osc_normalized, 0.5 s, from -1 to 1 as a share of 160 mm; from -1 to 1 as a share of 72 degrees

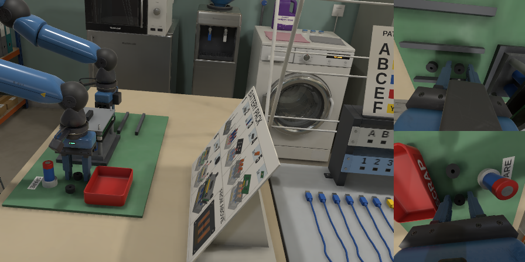R 537 -160 823, 0 0 -100, -100 0 0, 38. L 533 171 823, 0 0 -100, -10 -100 0, 38. Base. Camera 863 -1061 1414, -2 90 -43, 100 5 7

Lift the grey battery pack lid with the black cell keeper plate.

[-0.004, -0.002, 0.563, 0.000, 0.000, 0.000, 0.29, -0.071, 0.128, 0.403, 0.219, -0.231, -0.019, 0.20, 0.000, 0.000, 0.000]
